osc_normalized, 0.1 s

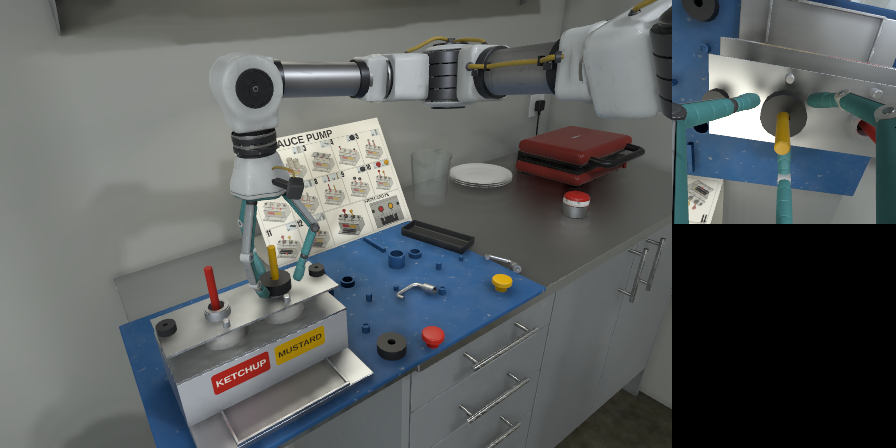R 489 -373 161, 0 0 -100, 98 21 0, 57, tips 0 -35 199, 30 17 199, -30 18 200. Base. Camera 381 203 525, 1 -90 -43, -100 2 -6

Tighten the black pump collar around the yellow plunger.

[-0.003, -0.002, -0.003, 0.002, 0.001, 0.004, 0.35, 0.000, 0.000, 0.000, 0.000, 0.000, 0.000, 0.000, 0.000, 0.000, 0.000, 0.000, 0.000]
